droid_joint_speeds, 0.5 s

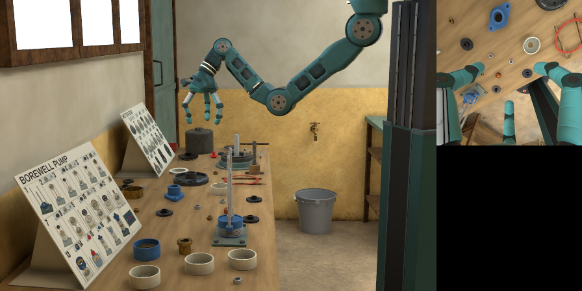R joints 34 43 95 26 -104 153, 533 -247 291, 0 0 -100, -99 -13 0, 88, tips 0 -52 153, 45 26 153, -45 26 153. Torso joints 725. Base. Camera 917 1525 565, -23 -95 -20, -97 24 -2

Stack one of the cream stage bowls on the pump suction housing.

[0.00, 0.00, 0.01, 0.00, 0.00, 0.00, 0.40, 0.000, 0.000, 0.000, 0.000, 0.000, 0.000, 0.000, 0.000, 0.000, 0.000, 0.000, 0.000, 0.365]
